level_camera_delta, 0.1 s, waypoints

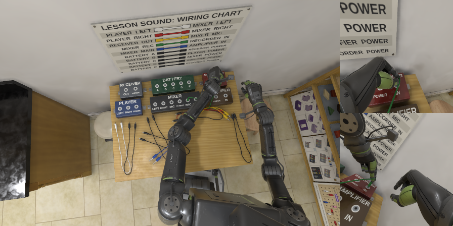R 406 987 367, -14 78 61, -14 -62 77, 6, tips 15 32 124, 15 62 126, 6 43 74, -10 40 66, -22 39 60. L 310 1044 459, 59 79 16, 27 0 -96, 0, tips 11 -42 125, 16 -52 126, 7 -45 65, -10 -42 58, -22 -41 52. Base. Camera 1965, 0 98 21, 100 0 0

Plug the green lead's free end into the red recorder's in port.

R499500501500499500500t500500500i500500500m500500500l500500500 L500513500500500499500t504490497i502510496m500501501r500500501l501500501 B500500500
